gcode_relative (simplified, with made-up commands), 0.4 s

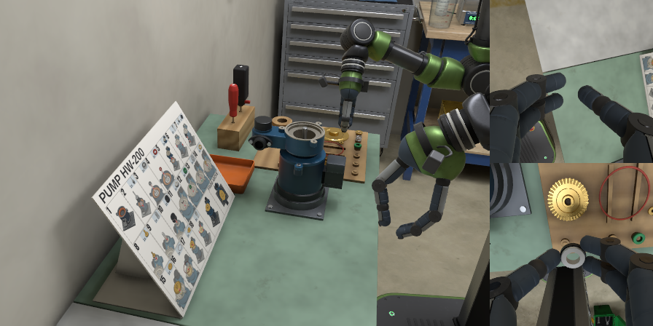R 393 -165 147, 0 -1 -100, -17 -99 1, 19, tips 0 -19 145, 12 17 147, -12 18 147. L 399 457 293, 34 25 -91, 87 -45 20, 13, tips 0 15 145, 12 -14 147, -12 -15 147. Base. Camera 590 1042 740, 5 -85 -52, -100 -7 2

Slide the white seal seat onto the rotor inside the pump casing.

T1 G91 G1 X45.2 Y56.1 Z56.1 A0.0 B0.0 C0.0 S4.5
T2 G91 G1 X0.3 Y0.0 Z-0.1 A0.0 B0.0 C0.0 S12.4
